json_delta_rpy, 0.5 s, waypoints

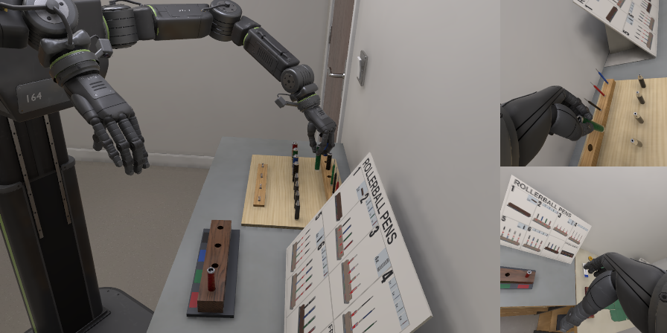R 510 -147 349, 0 0 -100, 100 0 0, 81, tips 13 -10 103, 18 89 104, 3 90 105, -11 90 102, -24 88 86. L 550 454 141, 0 0 -100, -99 14 0, 5, tips 12 -30 104, 19 -44 105, 5 -50 105, -8 -36 47, -18 -35 43. Base. Camera 977 -480 616, -51 73 -46, 81 58 2

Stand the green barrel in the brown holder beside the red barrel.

{"right": {"position": {"x": 0.1, "y": -0.4, "z": -0.1}, "rotation": {"roll": 0.1, "pitch": -0.1, "yaw": 0.0}}, "left": {"position": {"x": -30.1, "y": -201.6, "z": 10.8}, "rotation": {"roll": 0.0, "pitch": 0.3, "yaw": 0.9}, "grip": 0.00, "thumb": {"thumb_x": 0.6, "thumb_y": -9.3, "thumb_z": -2.9}, "index": {"index_x": -0.6, "index_y": 2.4, "index_z": -0.9}, "middle": {"middle_x": -0.1, "middle_y": 7.0, "middle_z": -3.0}, "ring": {"ring_x": -0.1, "ring_y": -0.2, "ring_z": -0.2}, "little": {"little_x": 0.3, "little_y": 0.0, "little_z": 0.0}}, "base": {"forward": 0.1, "left": 0.0, "turn_left": 0.0}}
